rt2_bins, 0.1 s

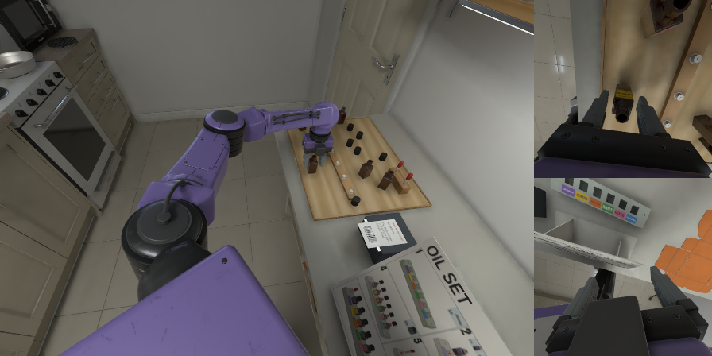R 311 -280 1242, 0 0 -100, 0 -100 0, 94. L 596 436 916, 0 0 -100, 85 -53 0, 50. Base. Head 53 50. Camera 97 62 1538, 39 51 -77, 80 -60 0

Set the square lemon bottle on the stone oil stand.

0 128 128 128 128 128 128 0 128 128 128 128 128 128 120 128 128 128 128 128
